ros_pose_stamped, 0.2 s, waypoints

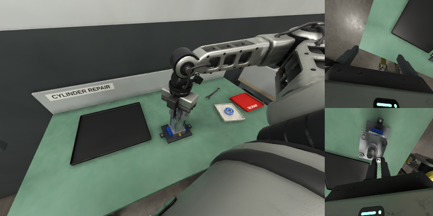R 311 -239 155, 0 0 -100, -95 -30 0, 12. L 395 257 253, 0 0 -100, 0 -100 0, 110. Base. Head -33 45. Camera 108 -44 477, 59 -39 -71, -54 -84 0
right_pose: {position: {x: 0.3109, y: -0.2393, z: 0.1548}, orientation: {x: -0.807, y: 0.591, z: 0.001, w: 0.001}}
right_gripper: {position: 0.0120}
left_pose: {position: {x: 0.3950, y: 0.2567, z: 0.2528}, orientation: {x: 1.000, y: 0.000, z: 0.000, w: 0.000}}
left_gripper: {position: 0.1100}
base: {forward: 0.0000, left: 0.0000, turn_left: 0.000}
head: {pan: -0.575, tilt: 0.784}

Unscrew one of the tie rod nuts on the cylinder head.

right_pose: {position: {x: 0.3104, y: -0.2402, z: 0.1568}, orientation: {x: -0.864, y: 0.503, z: 0.001, w: 0.001}}
right_gripper: {position: 0.0000}
left_pose: {position: {x: 0.3951, y: 0.2560, z: 0.2525}, orientation: {x: 1.000, y: 0.000, z: 0.000, w: 0.000}}
head: {pan: -0.573, tilt: 0.784}
